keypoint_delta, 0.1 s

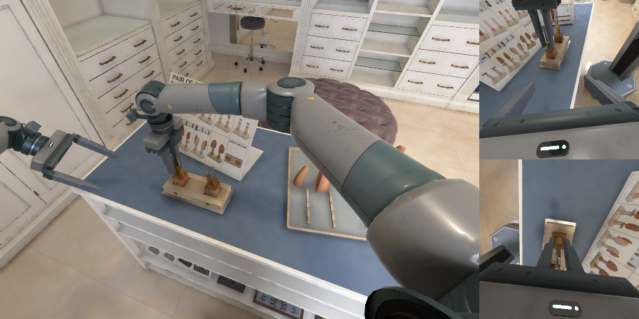R -217 568 510, 0 100 0, 35 0 94, 25. L -424 546 474, 79 62 2, 2 0 -100, 128. Base. Head -19 46. Camera 680, 0 72 69, 100 0 0

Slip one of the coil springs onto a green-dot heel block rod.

R500483500 L500500500500500500500500500 B500500500
